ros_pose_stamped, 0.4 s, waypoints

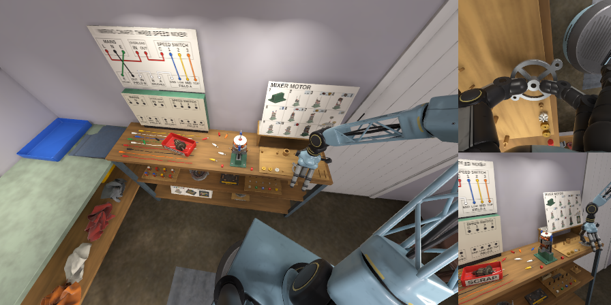R 592 127 33, -1 0 -100, -98 -20 0, 18, tips 0 -24 157, 30 113 166, 0 18 160, -30 113 166. Camera 15 242 806, 49 31 -81, 53 -85 0
pose: {position: {x: 0.5924, y: 0.1273, z: 0.0331}, orientation: {x: 0.776, y: -0.631, z: -0.002, w: 0.002}}
gripper: {position: 0.0180}
thumb: {thumb_x: 0.0000, thumb_y: -0.0235, thumb_z: 0.1574}
index: {index_x: 0.0303, index_y: 0.1131, index_z: 0.1661}
middle: {middle_x: 0.0000, middle_y: 0.0178, middle_z: 0.1597}
ring: {ring_x: -0.0303, ring_y: 0.1135, ring_z: 0.1662}

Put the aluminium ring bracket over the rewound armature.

pose: {position: {x: 0.5921, y: 0.1325, z: 0.1252}, orientation: {x: 0.776, y: -0.631, z: -0.003, w: 0.002}}
gripper: {position: 0.0033}
thumb: {thumb_x: 0.0000, thumb_y: -0.0184, thumb_z: 0.1555}
index: {index_x: 0.0303, index_y: 0.0998, index_z: 0.1743}
middle: {middle_x: 0.0000, middle_y: 0.0110, middle_z: 0.1572}
ring: {ring_x: -0.0303, ring_y: 0.1084, ring_z: 0.1692}
